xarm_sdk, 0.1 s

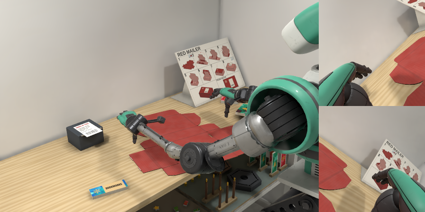R 630 -253 900, 50 -7 -86, 86 -10 51, 96, tips 15 -12 123, 21 106 124, 4 106 125, -13 107 122, -28 104 102. L 740 183 895, 46 -19 -87, -80 33 -50, 96, tips 15 12 123, 21 -106 124, 4 -106 125, -13 -107 122, -28 -104 102. Base. Camera -409 977 1644, 70 -58 -42, -65 -76 -3
right.set_servo_cartesian([630.5, -253.1, 899.7, 149.6, 0.7, 83.3])
right.set_gripper_position(850)
right.move_thumb(15.0, -12.1, 123.0)
right.move_index(21.1, 105.7, 124.2)
right.move_middle(4.0, 106.4, 125.3)
right.move_ring(-12.5, 106.8, 121.6)
right.move_little(-28.2, 104.5, 102.2)
left.set_servo_cartesian([740.0, 183.0, 895.2, -150.0, -0.1, -112.4])
left.set_gripper_position(850)
left.move_thumb(15.0, 12.0, 123.1)
left.move_index(21.1, -105.7, 124.2)
left.move_middle(4.0, -106.2, 125.3)
left.move_ring(-12.6, -106.9, 121.6)
left.move_little(-28.2, -104.4, 102.2)
base.move(0.0, 0.0, 0.0)

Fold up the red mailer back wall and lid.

right.set_servo_cartesian([627.7, -253.2, 892.3, 149.7, 0.7, 83.3])
right.move_thumb(14.9, -12.0, 123.1)
right.move_index(21.1, 105.6, 124.3)
right.move_middle(3.9, 106.3, 125.3)
right.move_ring(-12.6, 106.7, 121.6)
right.move_little(-28.2, 104.3, 102.2)
left.set_servo_cartesian([738.3, 182.9, 887.7, -150.0, -0.1, -112.4])
left.move_index(21.1, -105.6, 124.2)
base.move(0.0, 0.2, 0.0)
